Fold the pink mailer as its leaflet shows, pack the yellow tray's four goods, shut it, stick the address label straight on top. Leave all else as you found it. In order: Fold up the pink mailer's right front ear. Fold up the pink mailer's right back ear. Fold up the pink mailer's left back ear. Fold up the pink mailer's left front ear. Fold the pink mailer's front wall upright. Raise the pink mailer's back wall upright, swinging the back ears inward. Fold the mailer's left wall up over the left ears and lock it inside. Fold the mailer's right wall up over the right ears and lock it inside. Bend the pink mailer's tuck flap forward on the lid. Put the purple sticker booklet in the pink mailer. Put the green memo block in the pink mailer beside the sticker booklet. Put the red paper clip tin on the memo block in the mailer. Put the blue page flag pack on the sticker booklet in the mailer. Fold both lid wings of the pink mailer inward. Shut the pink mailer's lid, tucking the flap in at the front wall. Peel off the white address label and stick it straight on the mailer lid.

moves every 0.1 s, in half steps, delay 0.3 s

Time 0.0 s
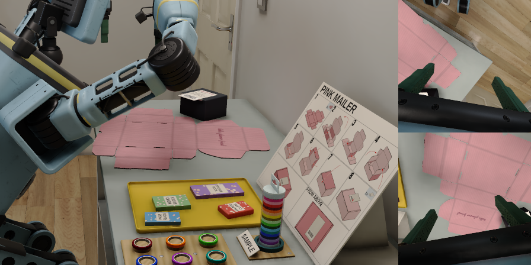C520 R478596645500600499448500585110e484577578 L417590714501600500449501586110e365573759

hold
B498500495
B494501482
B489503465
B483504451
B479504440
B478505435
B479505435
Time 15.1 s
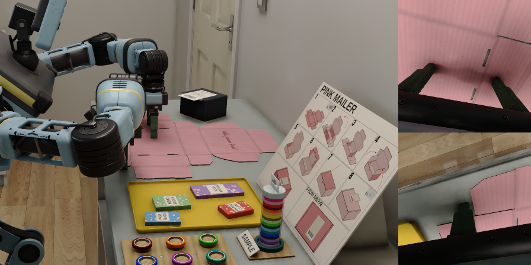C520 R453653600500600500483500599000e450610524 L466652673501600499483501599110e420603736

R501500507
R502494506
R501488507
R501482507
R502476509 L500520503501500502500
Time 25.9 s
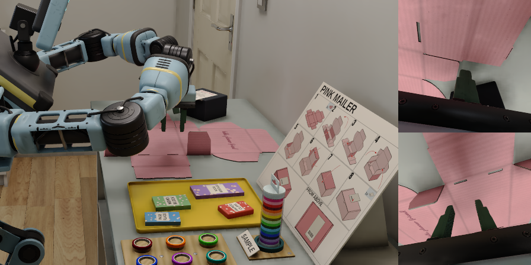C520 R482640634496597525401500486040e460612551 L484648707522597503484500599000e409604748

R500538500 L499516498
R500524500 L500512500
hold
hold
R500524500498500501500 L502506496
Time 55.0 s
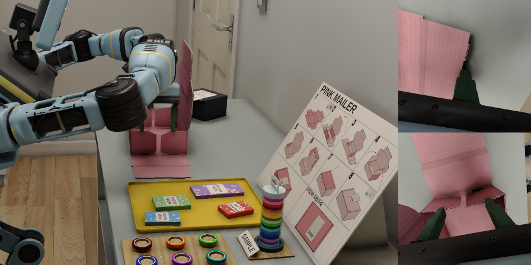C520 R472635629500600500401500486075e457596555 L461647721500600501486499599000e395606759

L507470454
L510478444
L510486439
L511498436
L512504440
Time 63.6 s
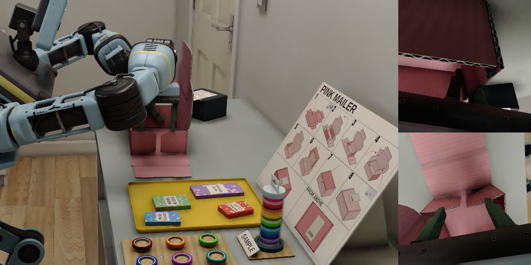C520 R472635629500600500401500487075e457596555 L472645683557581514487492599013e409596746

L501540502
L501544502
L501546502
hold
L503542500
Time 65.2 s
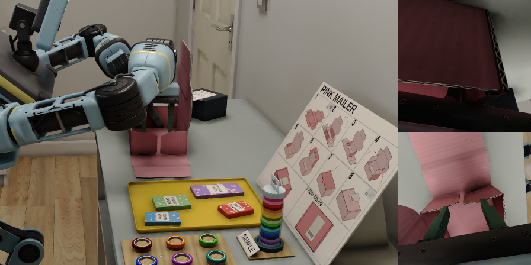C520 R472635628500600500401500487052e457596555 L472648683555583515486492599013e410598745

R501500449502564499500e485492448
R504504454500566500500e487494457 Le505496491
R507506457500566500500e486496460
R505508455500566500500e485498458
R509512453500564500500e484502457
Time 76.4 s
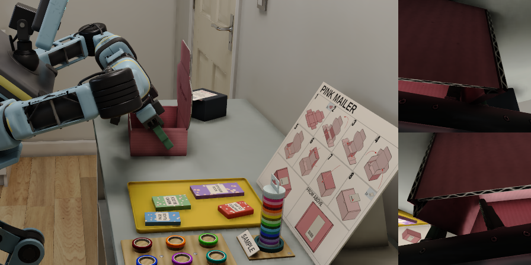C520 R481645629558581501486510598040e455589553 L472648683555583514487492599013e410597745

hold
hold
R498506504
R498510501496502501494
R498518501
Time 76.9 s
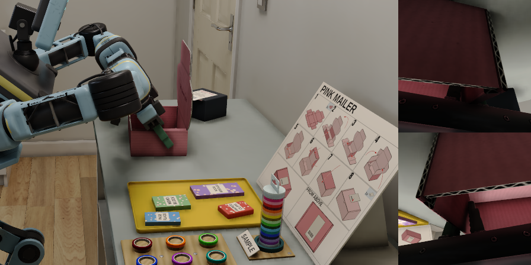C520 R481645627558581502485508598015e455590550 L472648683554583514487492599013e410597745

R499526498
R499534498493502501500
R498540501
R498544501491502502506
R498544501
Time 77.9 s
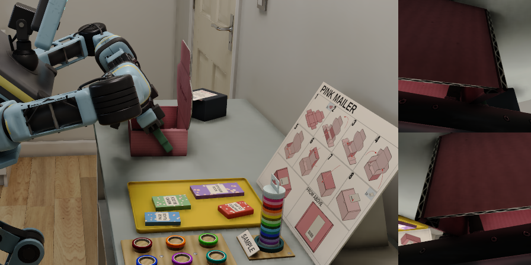C520 R481648627557582503485507599014e455592550 L472648683554583514487492599013e410597745

R501518502
R502512503
hold
hold
L501520504508498497532
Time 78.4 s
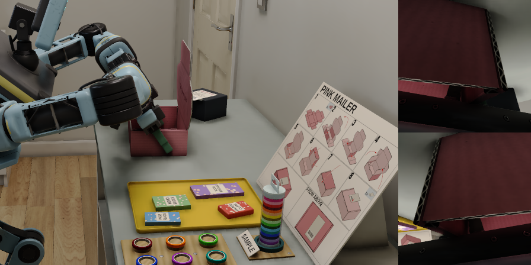C520 R481649627556583502485507599014e455592550 L472648683554583514487492599013e410597745

L498528504
L498534504
L498536501
L498536501
L500530503
L501506502
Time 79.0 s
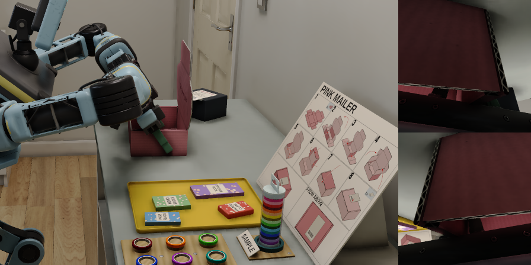C520 R481649627556583502485507599014e456592550 L472648683554583516486491599045e410597745

L500476503502500493500
L490452500501506492500
L480438500501512494500
L473424501500522497500e466486524
Re500492516 L470408503497532500500e460502534
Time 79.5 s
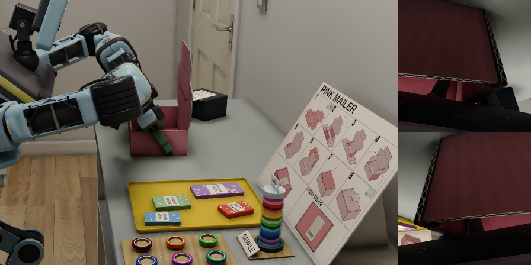C520 R481649627556583503485507599014e455592550 L471645683554583516487490599045e409595746

L477404510497546502500e455514540
L492412516497560502500
L505420519495566504500
L509424521495568504500
L509428521495568504500
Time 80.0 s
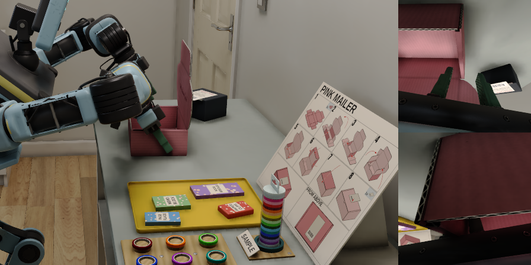C520 R481649627556583503485507599014e455591550 L464622685556582497518491598045e398595755

L509430521495568504500
L514430522495570504500
L523434520497568502500e539484469
L538448516497558502500e548476457
L553460512498548501500
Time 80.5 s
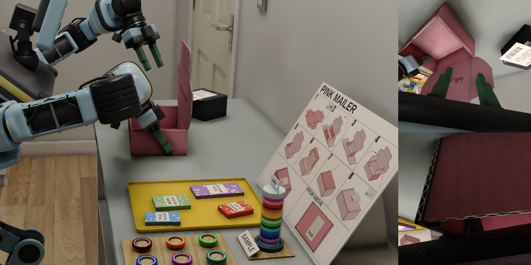C520 R481649627556583503485507599014e455591550 L466601690540583461573497568045e397597756

L559468504498542501500
L560478486498536501500e562470421
L561486470498528501500e556470413
L546496451500516500500e541480430
L528508435e525494457
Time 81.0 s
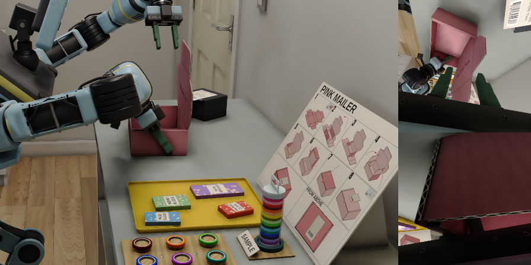C520 R481649627556583503485507599014e455591550 L477588693514582445597500525045e413589739

L517512428e521504471
L513514426e517502474
L513512432e515500473
L511510443499500498500e513500477
L508506465
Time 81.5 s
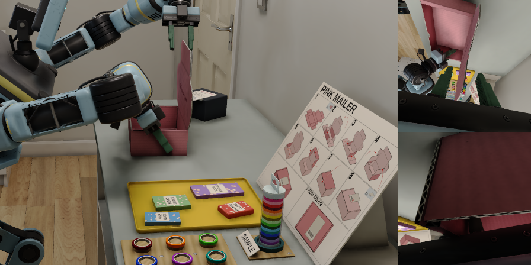C520 R481649627556583503485507599014e455591550 L486588676508582443599501514045e421587725

hold
hold
hold
hold
hold
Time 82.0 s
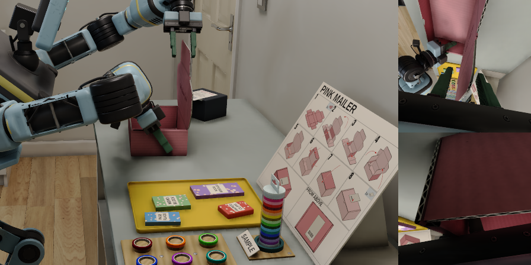C520 R481649627556583503485507599014e455591550 L488590666508582443599500514045e423587722

hold
R502512499
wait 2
L501500502500500500460
L500500500500500500460
L500500500500500500462
L500502500500500497500
L497504500504500479500
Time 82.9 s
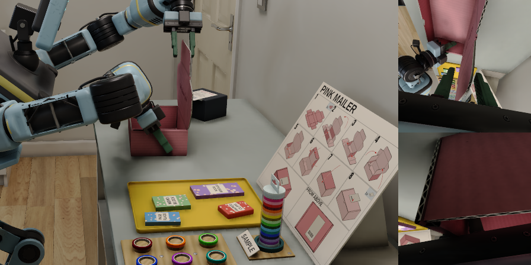C520 R481649627556583503485507599014e455591550 L487590666508582443599500515023e423587722

L494506499508500461500
L492508499509500450500
L492508499510500444500
L492510499510500441500e453518567
L494512499510500439500
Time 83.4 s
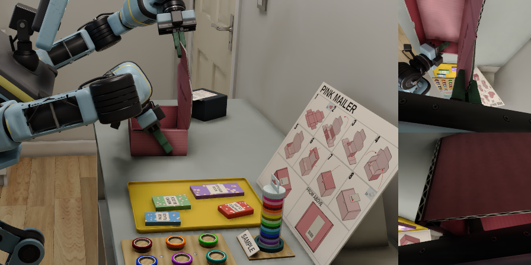C520 R481649627556583503485507599014e455591550 L486590666529579446596475514002e417590733

L497514500510500441500
L497514500510500441500
L496514498510500441500
L494514499510500441500
L497516500508502443500
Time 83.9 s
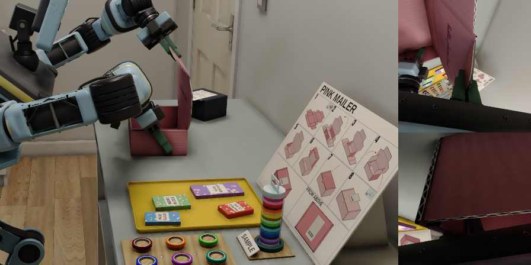C520 R481649627556583503485507599014e455591550 L483591666564559452572431511002e408594746

L499516498510502444500
L500516497509502447500
L500514497509502453500e491548512
L500508497506502472500e493526508
L502504499502500496500e502506499
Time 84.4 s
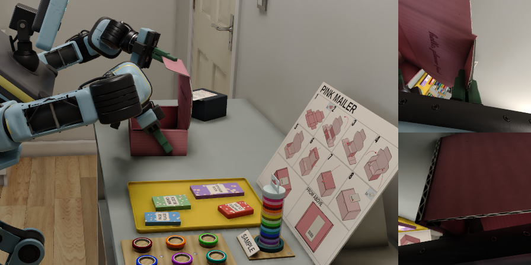C520 R481649627556583503485507599013e455591550 L481595666588516455519402503002e400609756

L507500499499500518500e505476493
L511496501494500535500
L510494503493498546500
L507492502492498555500
L510494503492498557500
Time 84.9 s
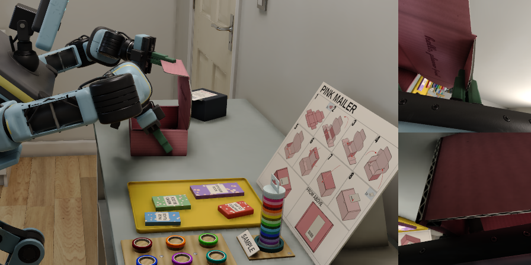C520 R481649627556583502485507599013e455591550 L481595665587517454521402503002e400608757

L511494504492496555500
L510496503494496551500
L508498504495496542500
L505500503497496525500
L504504502500496510500
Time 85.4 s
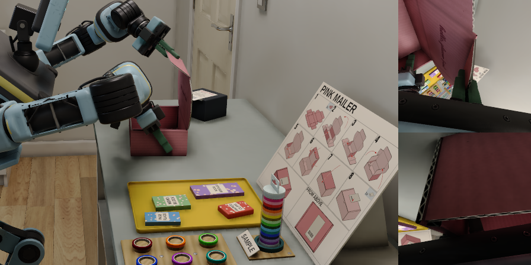C520 R481649627556583502485507599013e455591550 L483592665568554451566425509002e405596749

hold
hold
R502520499493500495532 L502506503501498502540
R502528499 L501502504501498502540
R502534499 L488488514501498502540
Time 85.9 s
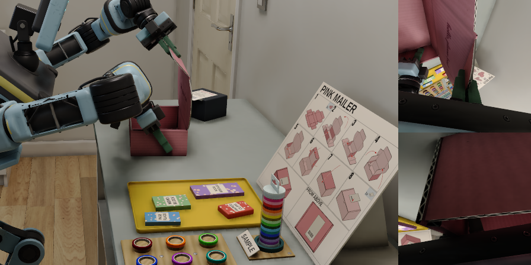C520 R481649627556583502485507599013e455591550 L483591665562560450573433510002e407595747

R502536499 L474472525501498502527e472482517
L466462547499498506500
R503530500 L465460566498498514500
R503506500 L480474584497500528500
R503476500498500494500 L498488595495500539500
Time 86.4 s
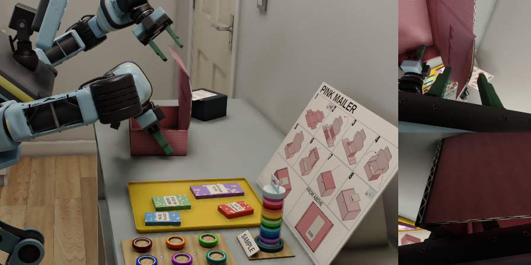C520 R481649627556583501485509598045e455591551 L479587669562561451574434511051e404593749

R494452499499502498500 L508498598496498544500
R483438495501502507500 L507500593496498546500e518482478
R474430490501502514500e493488485 L514516580495498549500e530480467
R472420484500500520500 L524534560495498552500e546482451
R481438456500498520500 L527546532497500545500
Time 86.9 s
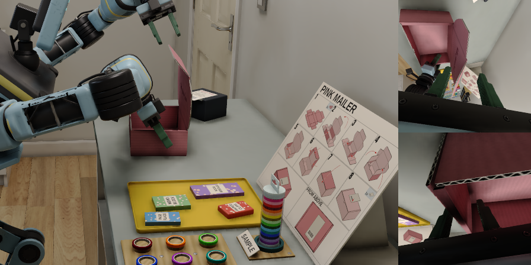C520 R479641626553585500485510598045e454588550 L476582696537577449593464513051e402590749

R494460424501498514500 L526546507497500535500
R506482404500496510500 L516532495499498521500
R514494398499496506500 L508514497
R528502399499496506500e468526413
R541506407500496510500e468528423
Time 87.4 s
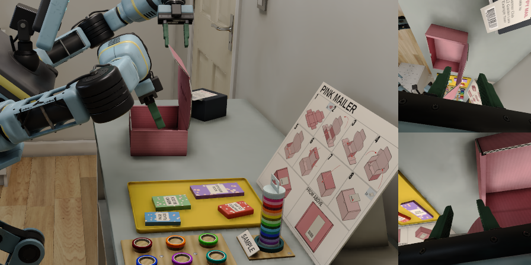C520 R476626611540591501482507598045e449588535 L482592704508584446599500514051e413588738

R560510418500496513500e476526447
R571514429500496516500
R579514438498496517500
R582516443499496518500 L500500500
R585516446501498517500
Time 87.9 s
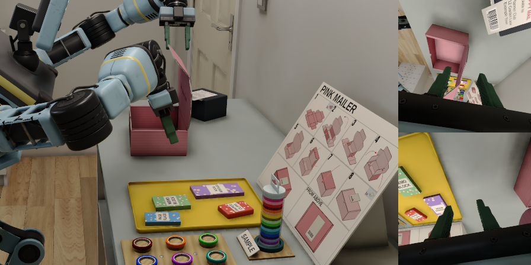C520 R489628587532595503478504597045e442595517 L482592704508584446599500515051e413588738

R585516446500498516500
R573512453498496514500
R557510466499498511500
R534506481499500506500e512494521
hold
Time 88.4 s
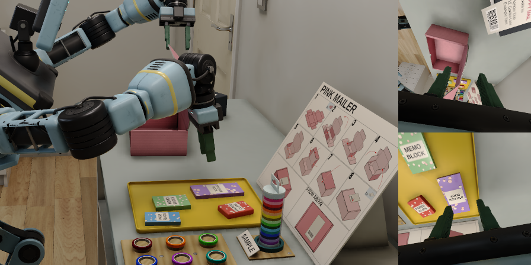C520 R509631573517598504474501597045e445599520 L482592704508584446599500515051e413588738

hold
hold
hold
hold
hold
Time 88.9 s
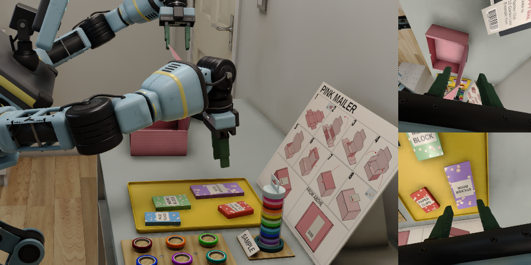C520 R515632570513599504474500597045e448598524 L482592704508584446599500515051e413588738

R500498500 L499500498
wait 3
R500524500500500500524
R503550500
R504566499
R503568500
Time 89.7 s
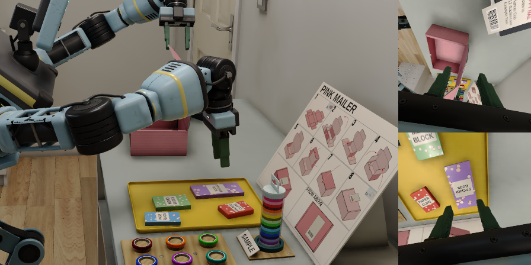C520 R515633570514599504474500597045e448599523 L482592704508584446599500515051e413588738

R500560500
R500544500
R500524500
hold
hold
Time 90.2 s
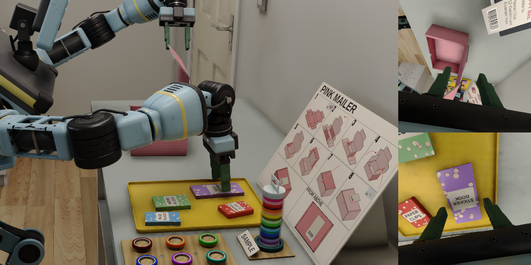C520 R516649570514599504474500597069e448607521 L482592704508584446599500515051e413588738

hold
R500498500500500500497
hold
hold
R501500502500500500497
hold
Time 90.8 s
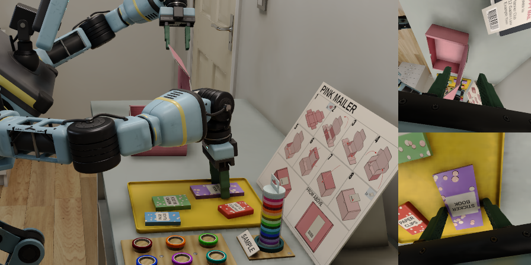C520 R516651570514599504474500597066e448607521 L482592704508584446599500515051e413588738

R500502500500500500497
hold
R500500500500500500497
hold
R500500500500500500497
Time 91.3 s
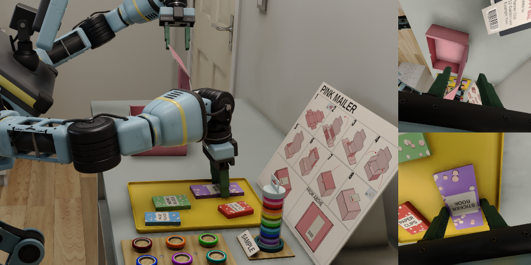C520 R516651570514599504474500597060e448607521 L482592704508584446599500515051e413588738

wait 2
R500484500e500484503
R500458500
R492430506
R480412513500502500500
R459414525500504500500
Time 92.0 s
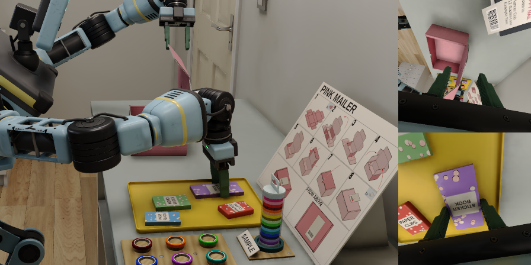C520 R516649570514599504474500597057e448604522 L482592704508584446599500515051e413588738

R436436538500506500500
R419460549500506500500e487476490
R412480553500506500500e488480491
R409490556500508500500e492484496
R408496557498508501500e496486501 L500500500
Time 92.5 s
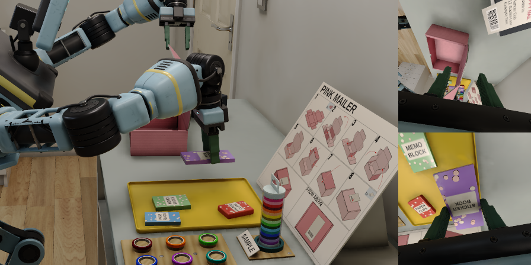C520 R507630575514599504476500597057e447598522 L482592704508584446599500515051e413588738

R414494565500506500500e504480518
R426496578501506502500e513478536
R445500592501504502500
R466502603500502500500
R483504608500502500500
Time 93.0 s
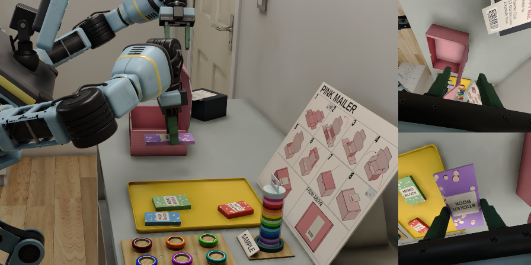C520 R483627591515599502483501599057e445593522 L482592703508584446599500515051e413588738

R491504609e526484594
R492504610e518482598
R491502609e512486600
R493502607502502499500e508492601
R494502609e501494601
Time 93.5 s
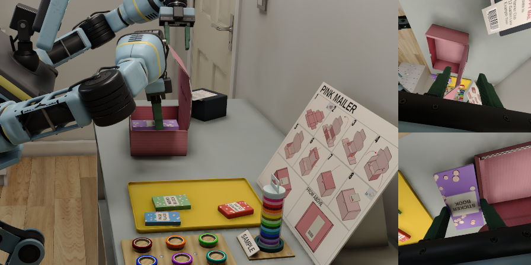C520 R473627621514599501486501599057e453587549 L482592704508584446599500515051e413588738

R494502609e495498603
R493504607e488502608
R492504597e482502598
R494502581
R498500552
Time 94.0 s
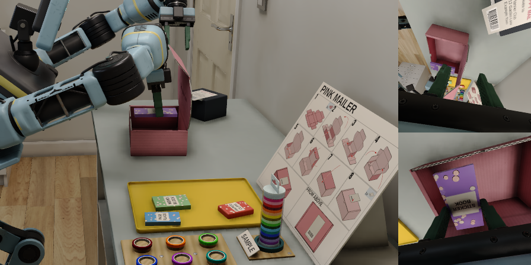C520 R471628651513599502487500599057e453585578 L482592704508584446599500515051e413588738

R499500521
hold
hold
R500500500
R501502502
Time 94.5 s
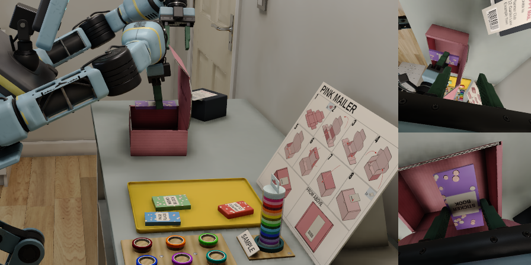C520 R470628666513599502487500599057e450586590 L482592704508584446599500515051e413588738

R503516500
R504536499
R507558499
R508572501
R507572502e511530501
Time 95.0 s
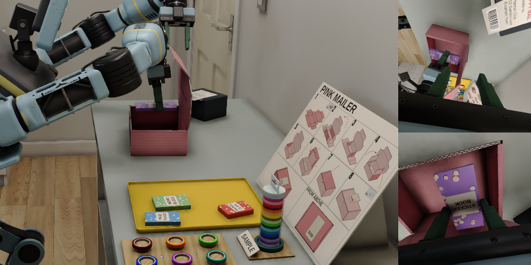C520 R471632666514599502487500599057e451588590 L482592704508584446599500515051e413588738

R506562501e508524501
R503546500e507520499
R503532500
R500516500
hold
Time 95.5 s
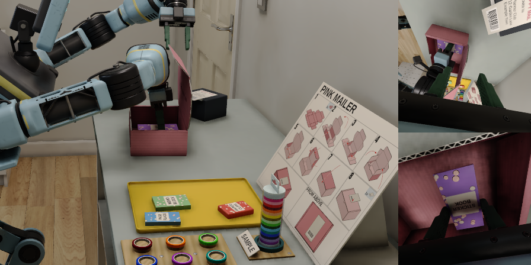C520 R473648666514599502487500599057e453595590 L482592704508584446599500515051e413589738

hold
hold
R500500500500500500511
hold
hold
hold
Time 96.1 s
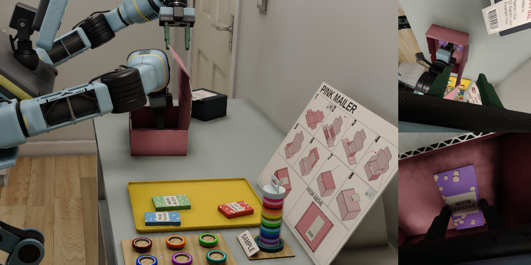C520 R473651666513599502487500599059e454597589 L482592704508584446599500515051e413588738

R500496500
R497476500
R494450499
R492424496
R492410486e486452488
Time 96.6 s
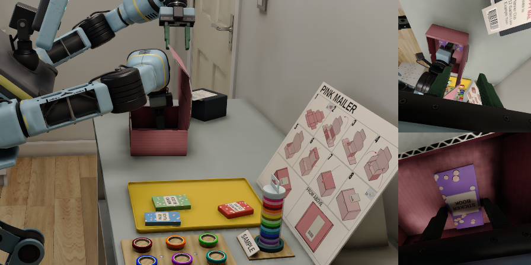C520 R473651666513599502487500599068e454597589 L482592704508584446599500515051e413588738

R495418458
R499440430
R503466409500498500500
R505486399e511490400
R505496397498498501500e507498398
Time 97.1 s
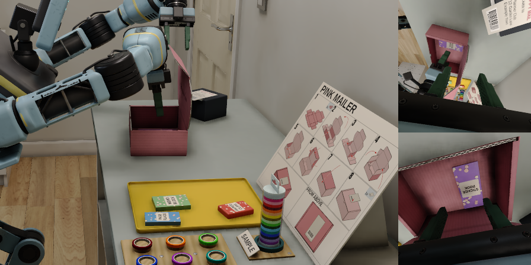C520 R471630660514599502487500599068e452588586 L482592704508584446599500515051e413588738

R505498397498496501500e502504399
R504498398e496506401
R505496397e490508403
R507498398498498501500e486512407
R509500399500496503500e480516406
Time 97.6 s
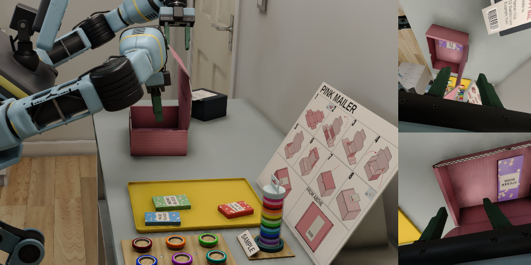C520 R472627630514599503484500599068e454586554 L482592704508584446599500515051e413588738

R512500399e475518410
R517502398498498501500e473522417
R519506398498496501500e470524422
R524510400e465526423
R525510402500498500500e464526432
